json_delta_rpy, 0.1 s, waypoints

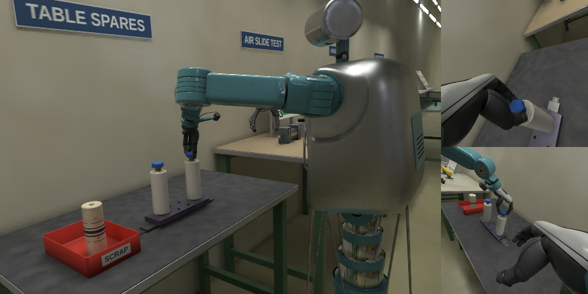R 393 -73 290, -18 38 -91, 92 40 -1, 72, tips 15 3 124, 21 90 126, 4 90 125. L 577 161 214, 0 0 -100, -84 54 0, 29, tips 17 -25 124, 16 -70 126, 2 -68 125. Camera -267 1068 472, 60 -77 -19, -79 -61 -5

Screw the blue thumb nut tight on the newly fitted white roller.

{"right": {"position": {"x": -0.9, "y": 0.3, "z": 0.0}, "grip": 0.76, "thumb": {"thumb_x": 0.1, "thumb_y": 0.2, "thumb_z": 0.0}, "index": {"index_x": 0.1, "index_y": 0.1, "index_z": 0.0}, "middle": {"middle_x": 0.0, "middle_y": 0.1, "middle_z": 0.0}}, "left": {"position": {"x": 0.8, "y": -0.6, "z": 1.1}, "rotation": {"roll": 0.0, "pitch": 0.0, "yaw": -16.9}, "grip": 0.15, "thumb": {"thumb_x": -0.1, "thumb_y": -39.0, "thumb_z": -17.0}, "index": {"index_x": 4.3, "index_y": 29.4, "index_z": -11.2}, "middle": {"middle_x": 2.2, "middle_y": 13.0, "middle_z": -4.8}}}
